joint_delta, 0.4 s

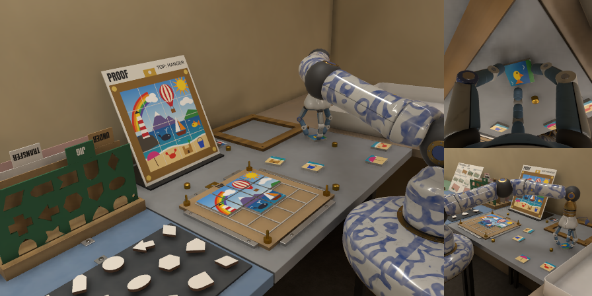R joints 2 76 -77 58 71 87 102, 587 -304 844, 0 0 -100, -94 -34 0, 53, tips 0 -35 147, 30 17 147, -30 17 147. Torso joints 466. Base. Camera -178 769 1321, 71 -59 -37, -66 -75 -6

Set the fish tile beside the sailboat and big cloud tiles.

R500502502501501496500494t500505500i496498500m503498500 B500500500
